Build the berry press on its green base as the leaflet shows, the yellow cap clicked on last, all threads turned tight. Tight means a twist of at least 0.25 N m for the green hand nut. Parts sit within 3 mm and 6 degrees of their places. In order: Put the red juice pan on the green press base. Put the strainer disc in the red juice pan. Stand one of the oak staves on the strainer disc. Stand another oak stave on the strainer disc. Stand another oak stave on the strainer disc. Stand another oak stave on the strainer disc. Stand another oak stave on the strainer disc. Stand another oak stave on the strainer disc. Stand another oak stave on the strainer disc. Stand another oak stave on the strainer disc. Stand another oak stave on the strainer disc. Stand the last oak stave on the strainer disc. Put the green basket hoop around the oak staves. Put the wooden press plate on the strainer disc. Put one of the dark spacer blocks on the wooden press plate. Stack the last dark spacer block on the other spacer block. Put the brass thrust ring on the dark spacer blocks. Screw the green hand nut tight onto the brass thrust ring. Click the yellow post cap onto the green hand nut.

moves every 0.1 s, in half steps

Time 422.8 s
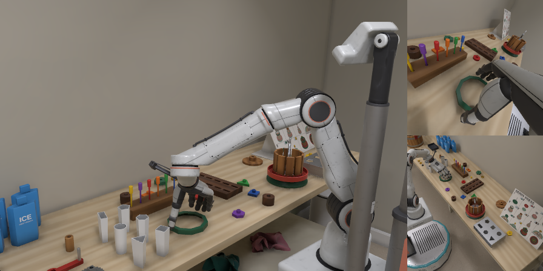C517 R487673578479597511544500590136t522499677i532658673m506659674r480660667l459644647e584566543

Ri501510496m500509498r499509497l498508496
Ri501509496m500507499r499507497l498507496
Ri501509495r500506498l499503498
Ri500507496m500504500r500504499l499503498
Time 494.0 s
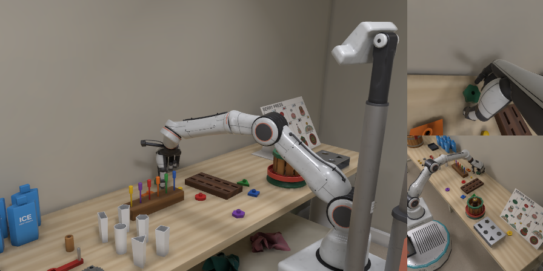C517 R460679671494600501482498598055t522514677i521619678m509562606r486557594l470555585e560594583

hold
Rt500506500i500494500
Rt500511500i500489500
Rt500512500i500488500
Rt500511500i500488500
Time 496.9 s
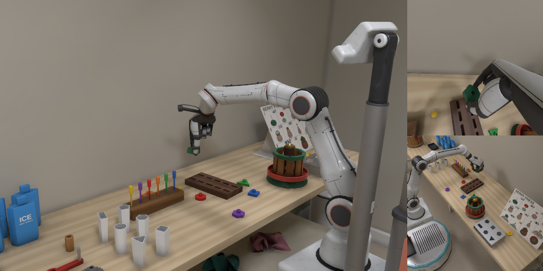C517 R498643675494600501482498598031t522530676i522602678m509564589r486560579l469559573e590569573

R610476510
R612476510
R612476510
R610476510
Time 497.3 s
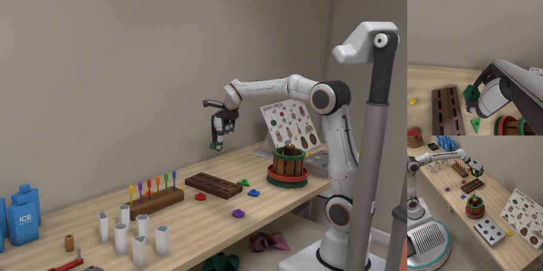C517 R522639677493600501482498598031t522530676i522602678m509564589r486560579l469559573e603563565

R610476510
R610476510
R610476510
R612476510
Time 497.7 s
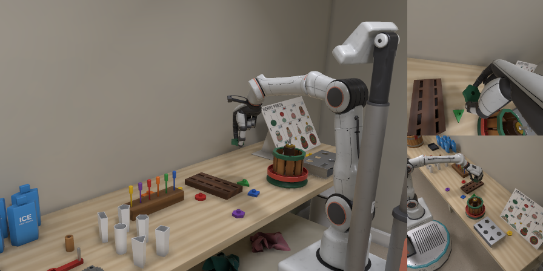C517 R546634680494600500482498598031t522530676i522602678m509564589r486560579l469559573e612560558

R612476510
R610476510
R610476510
R610474510
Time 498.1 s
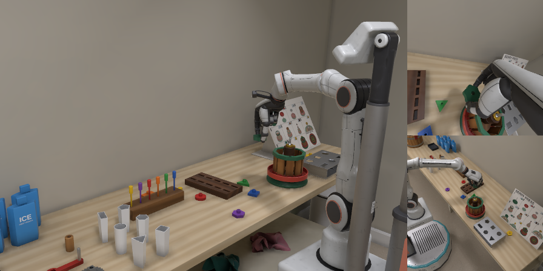C517 R570630682493600500482498598031t522530676i522602678m509564589r486560579l469559573e618559552

R610476510500500498500
R608478509
R604480509
R586486507
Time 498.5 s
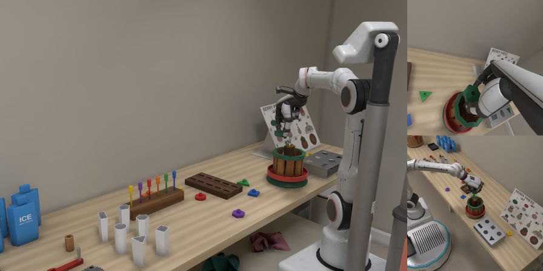C517 R593626685493600500482498598031t522530676i522602678m509564589r486560579l469559573e619559549

R556500504
R526510501
hold
R502500500
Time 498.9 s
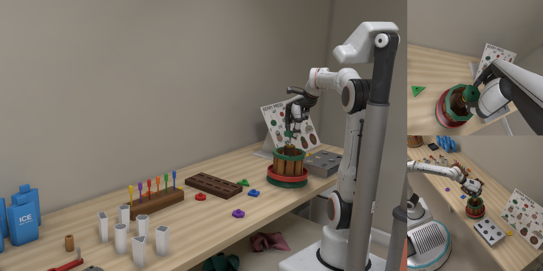C517 R601627685494600500482499598031t522530676i521602678m509564589r486560579l469559573e620559550

hold
hold
hold
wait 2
R498498498
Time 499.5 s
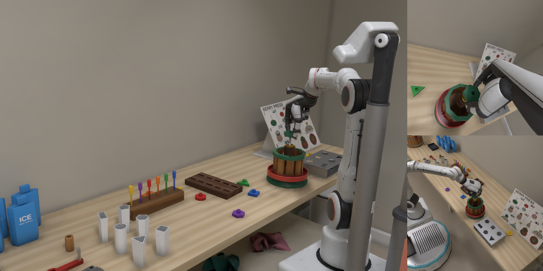C517 R601627686494600500482499598031t522530676i521602678m509564589r486560579l469559573e620559550

R496498497
hold
hold
hold
R502508502502500500500
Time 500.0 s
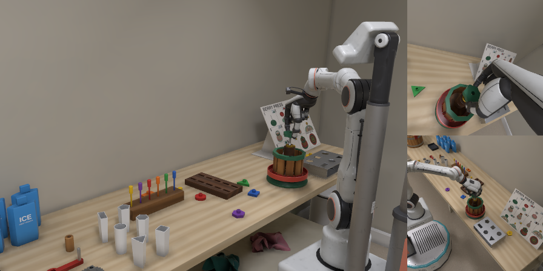C517 R601627685494600500482499598031t522530676i521602678m509564589r486560579l469559573e620559550

R503518505
R503528505
R500528502
R498524498
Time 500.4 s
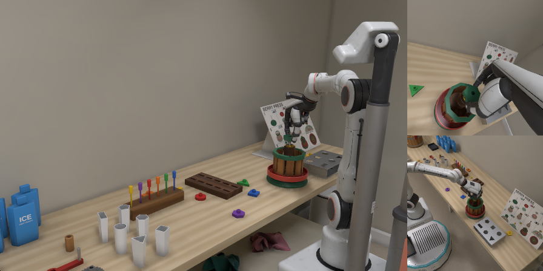C517 R601632687494600501482498598031t522530676i521602678m509564589r486560579l469559573e620559551

R500516498500504500500
R500506498502518502500
R500504498500530500500
R500504498500538500500
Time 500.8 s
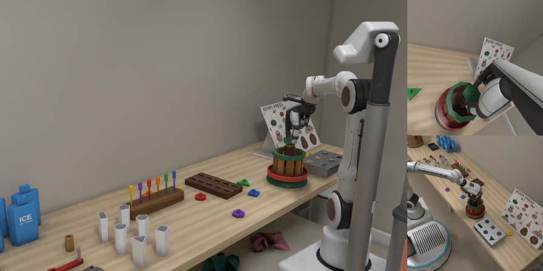C517 R601634686493600502494498600032t521530676i522601678m509564589r486560579l469559573e619559549

R500504498500540500500
R500504498500540500500
R500506498500540498500
R500506498498540498500
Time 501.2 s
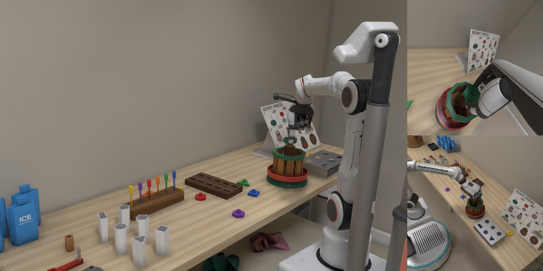C517 R601634686494600504523497597032t521529676i522601678m509564589r486560579l469559573e619559548

R500506498498540500500
R500506498498540500500t504531493r500501500
R500506498500536498500
R500506498498522498500
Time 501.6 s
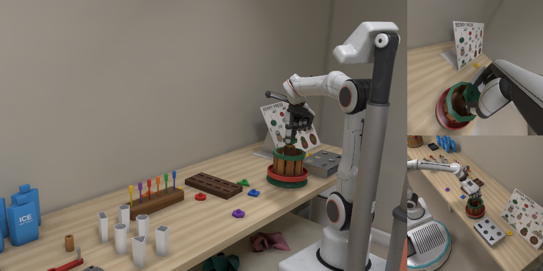C517 R601634686495600506547498588032t521529676i522601678m509564589r486560580l469559573e618559551

hold
R500506500498502500500
hold
Rt503524495i503477494
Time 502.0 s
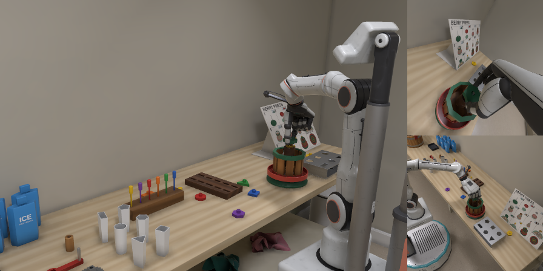C517 R601634686496600505553498585032t521529676i522601678m509564589r486561580l469559573e618559552

R502508502495500495500t501508499i501492499
R501508506490500490500t500499500i500501500
R501508508t500499500
R504508509t500499500i500503500
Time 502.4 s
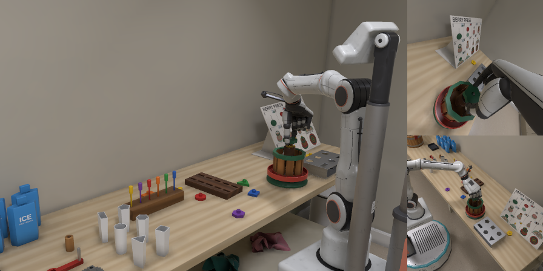C517 R601635687500600501553499585036t521525677i522602678m509564589r486561580l469559573e617559556

R506504509i500503500
R504502513t501498500i500506500m500499503r500499502l500499502
R491502525t501498499i500507500m500499508r500496504l500500504
R481502537m500497510r500498508l501497507
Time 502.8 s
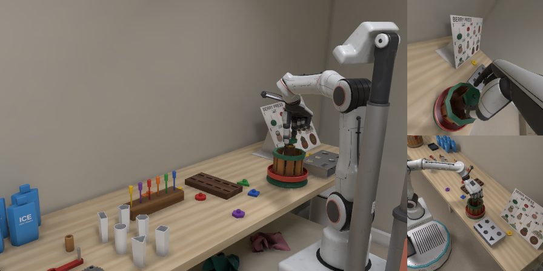C517 R601635689500600501553500585045t520518677i522607678m509563591r486560581l469559574e616560559

R485502548t502504500m500499510r500499506l500499504
R499500551t502508500m500500508r500500504l501497505
R518498548t501510500r500500503l501498504
R534500539t498511500m500500503r500500503l501498504
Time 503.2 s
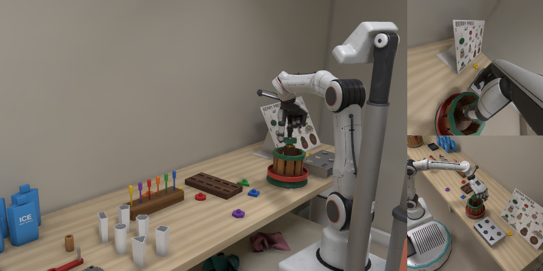C517 R599636700500600500553500585047t526517677i522610678m509562604r486557589l470555581e613562569

R548498525r500500503
R555500510t492506500m500500501r500500503l500500502
R555500490t490501500r500500503
R548500472t490497500
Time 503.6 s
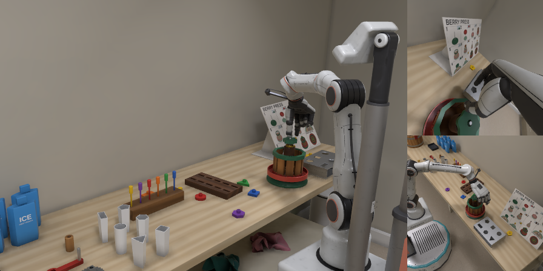C517 R609635703500600500553500585033t525531676i522611678m509562605r486557593l469555584e615562570

R534502457t491492500
R519502449t494489500
R500502445t498486500
R483502448t502486501
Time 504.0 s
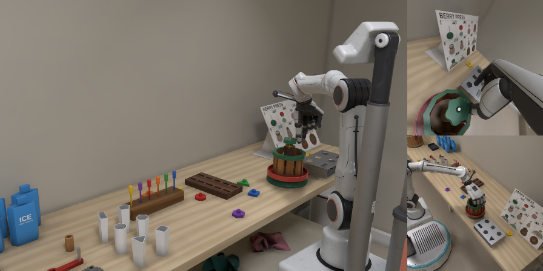C517 R614635695500600501553499585036t515529676i522611678m509562605r486557594l469555585e617560560

R469502458t504489501
R457502470t506492501
R450500487t507496501
R448500505t507499500
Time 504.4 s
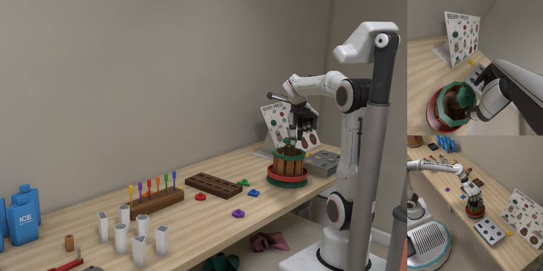C517 R607636688500600502553499585049t517516676i522611678m509562605r486557594l469555585e617559556

R457500523t506502500
R467502535t504504500
R484500544t502505500
R499498549t501507500
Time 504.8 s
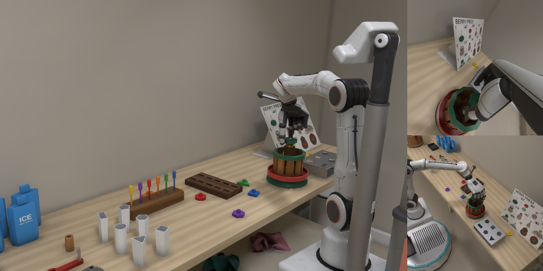C517 R598636695500600501553499585050t524515677i522611678m509562605r486557594l469555585e614561564

R519498544t500507500
R532498538t498509500
R546498525t496508500
R555500510t493507499
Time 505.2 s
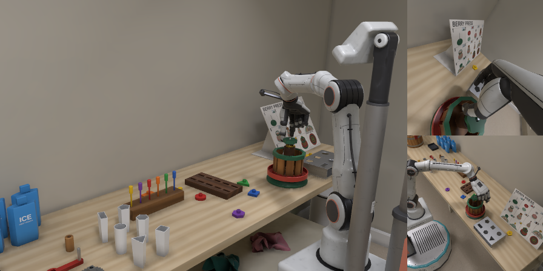C517 R603636703500600500553500585042t530523677i522611678m509562605r486557594l469555585e614563571

R555500488t490503499
R550500470t489497500
R536500456t490492500
R519502449t493488501
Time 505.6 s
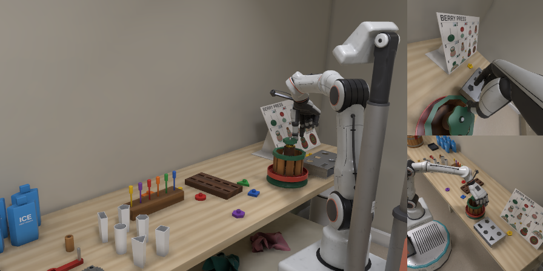C517 R613636700500600501553500585032t519533675i522611678m509562605r486557594l469555585e616561566

R500502445t497486501
R483502448t501486501
R467502457t504489501
R457500470t506493501
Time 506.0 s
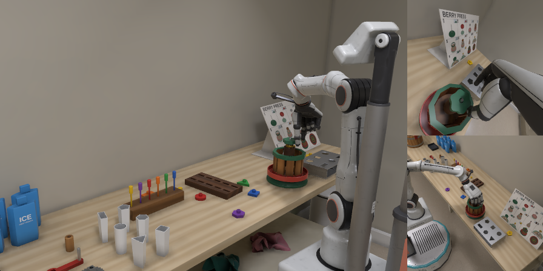C517 R612636691500600501553499585044t514520676i522611678m509562605r486557594l469555585e618560557

R450500487t507496501
R451500503t507499500
R456500520t507502500
R467500535t505505500
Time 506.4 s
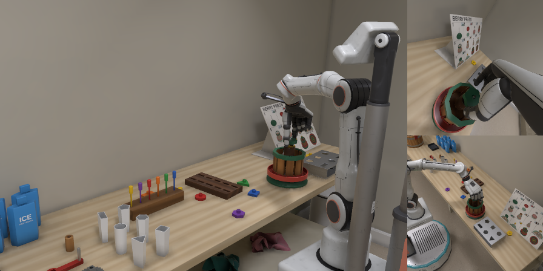C517 R601636690500600501553499585051t521514677i522611678m509562605r486557594l469555585e616560559

R484500544t503506500
R499500549t501507500
R518498546t500508500
R532498538t498509500
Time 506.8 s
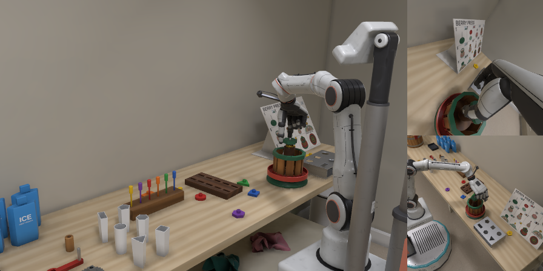C517 R599636700500600500553500585048t526517677i522611678m509562605r486557594l469555585e613562569

R546498525t496508499
R554498508t494506499
R555500488t490502499
R550500470t489497500
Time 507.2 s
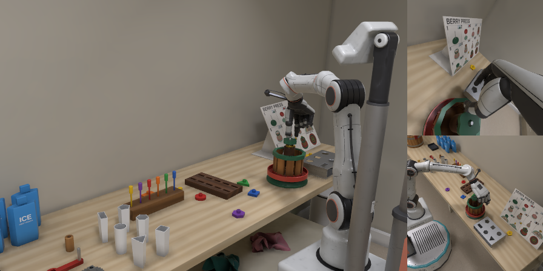C517 R609636703500600500553500585034t527531676i522611678m509562605r486557594l469555585e615563570

R536500456t490492500
R519502449t493489501
R500502445t497486501
R483502446t501486501
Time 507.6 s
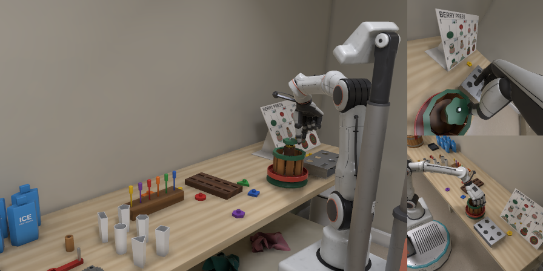C517 R614637694500600501553499585038t515527676i522611678m509562605r486557594l469555585e617560561

R467500456t504488501
R457500470t506492501
R450500487t507496501
R453500502t507500501
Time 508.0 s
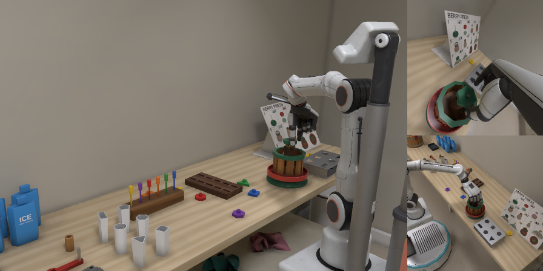C517 R606637688500600501553499585051t517514677i522611678m509562605r486557594l469555585e617559556

R471500505t506503500
R490500500t504505500
Rt503505500
Rt502506500
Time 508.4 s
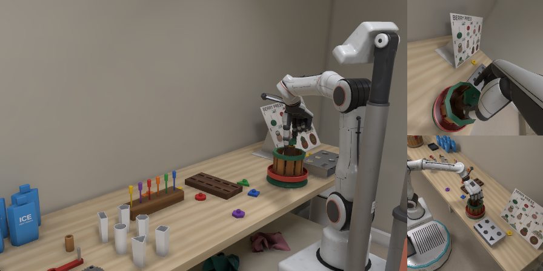C517 R602637689500600501553499585049t522516677i522611678m509562605r486557594l469555585e616560558

R500498502t501506500
R489498516t501507500
R478498533t501508500
R484500546t501509499
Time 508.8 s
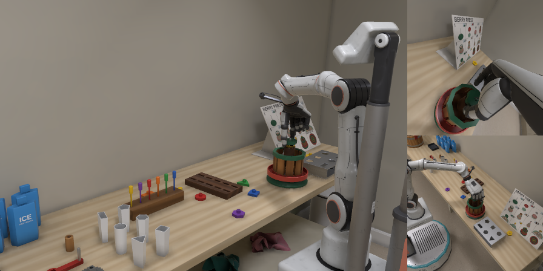C517 R600637691500600501553499585049t522516677i522611678m509562605r486557594l469555585e615560561

R499500551t500510499
R518498548500500500500t498510499
R534498539t496509499
R548498525t494507499
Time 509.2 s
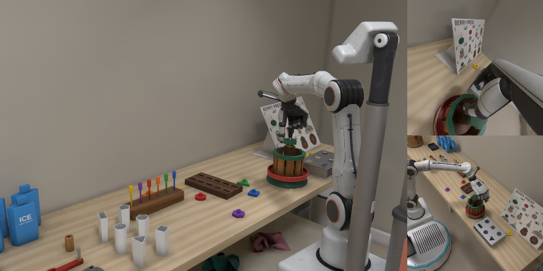C517 R601637702500600500553500585040t527525676i522611678m509562605r486557594l469555585e613563571

R554498508t493503500
R553498489t492498500
R548500472t493494500
R534502457t494490501
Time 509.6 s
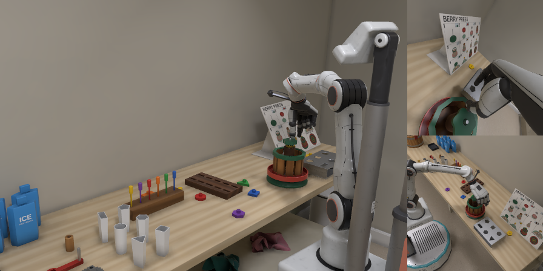C517 R612637702500600500553500585031t522534675i522611678m509562605r486557594l469555585e616562568

R519504449t496487501
R499504447t499484501
R483504448t502484501
R465502457t504487501
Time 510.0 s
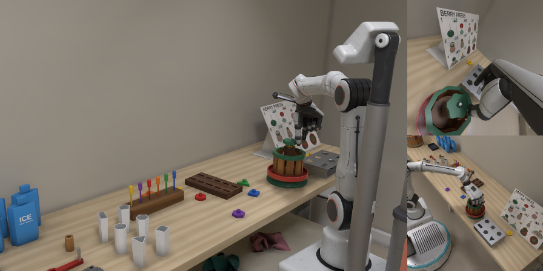C517 R613637692500600501553500585043t516522676i522611678m509562605r486557594l469555585e618560558

R455502469t506492501
R450500487t507496501
R451500499t507500500
R462500495t504503500
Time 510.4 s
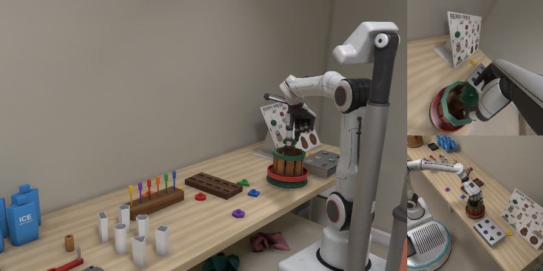C517 R603637688500600501553499585051t522513677i522611678m509562605r486557594l469555585e617560557

R477500484498496500500t502505500
R490498486500472500500t499506500
R497500493500446502500t498505500
R502498498500438502500t498504500
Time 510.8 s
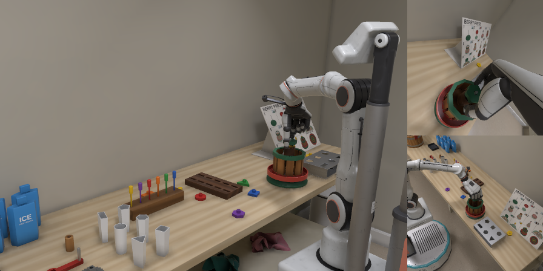C517 R600638686501600500534500594045t523520677i522611678m509562605r486557594l469555585e618559553

R504496499502442500500
R502496498502448500500
R502498498502450502500
R502498500502450502500
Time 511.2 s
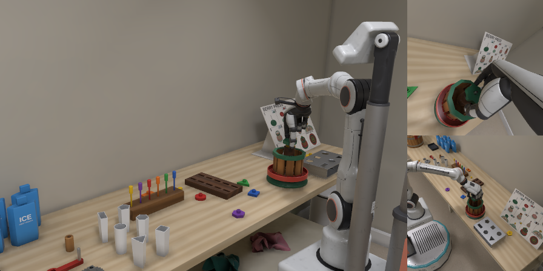C517 R600637686501600500494500600043t522522677i522611678m509562605r486557594l469555585e619559551

R502498500502450502500
R502498500500450502500
R502498500500450500500
R502498500502446500500
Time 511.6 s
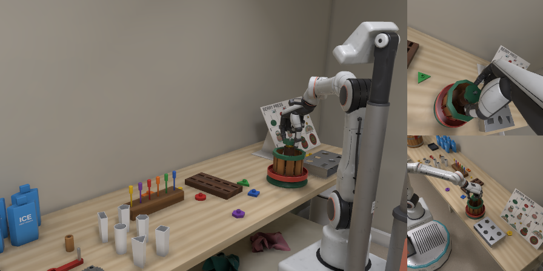C517 R600637686501600500457500590043t522522677i522611678m509562605r486557594l469555585e620559555

R500498500502442502500
R502498500500446502500
R502498500500466502500
hold
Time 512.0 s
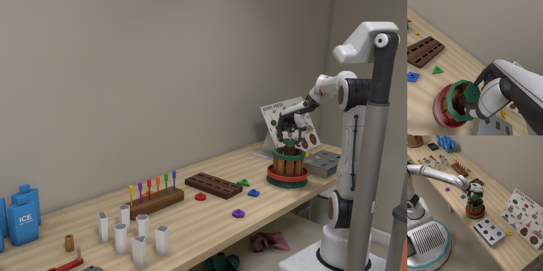C517 R600637686501600501428500570043t522522677i522611678m509562605r486557594l469555585e621561563

hold
hold
R500500500t500506500i500494500
Rt500512500i500489500
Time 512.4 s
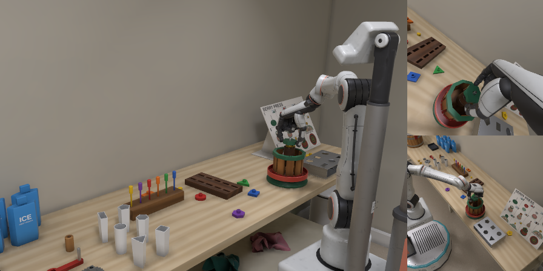C517 R600637686500600501428500570038t522525677i522607678m509562605r486557594l469555585e621561563

Rt500512500i500489500
Rt500504499i500497499r500500499l501501499
Rt501513497i501489497m500500497r500500497l501501497
Rt502525494i503477494m500499495r500500496l501501496
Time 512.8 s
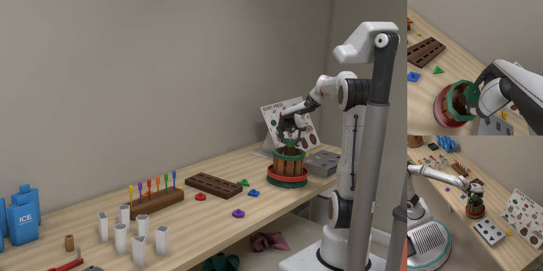C517 R600637686500600501428500570032t521529676i522602677m509562603r486557592l470556583e621561564

Rt502530493i503473493r500500496
Rm500500495r499500496l501501496
Rt502532492i503471493m500500495r499500496
Rr500501496l500501497
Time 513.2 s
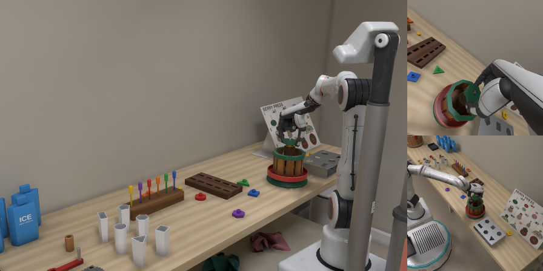C517 R600637686500600501428500570030t521530676i521601677m509561597r486557587l470557579e621561564

R500496498500516500500t503532492m500500496r500501496l500501497
R500498498500544500500m500500496r500501496l500501497
R500498498500558500500
R500498498500558500500m500501497r500501497l500501497
